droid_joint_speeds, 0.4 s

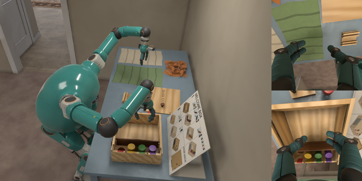R joints 128 68 -70 102 108 -102 61, 497 -163 154, 0 -1 -100, 100 8 -1, 52, tips 0 -35 146, 12 34 146, -12 34 147. L joints 147 103 -88 108 -65 109 -61, 423 372 210, -1 1 -100, -16 -99 -1, 60, tips 0 39 145, 12 -38 146, -12 -38 147. Torso joints 327. Base. Camera 548 -1059 1090, -9 77 -63, 99 15 4

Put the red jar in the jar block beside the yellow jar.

[0.10, -0.56, -0.03, -0.44, -0.09, -0.02, 0.12, 0.54, 0.000, -0.006, 0.000, 0.000, 0.003, 0.000, 0.000, 0.008, 0.000, 0.00, 0.00, 0.00, 0.00, 0.00, 0.00, 0.00, 0.52, 0.000, 0.000, 0.000, 0.000, 0.000, 0.000, 0.000, 0.000, 0.000, 0.000, 0.000, 0.000, 0.000]
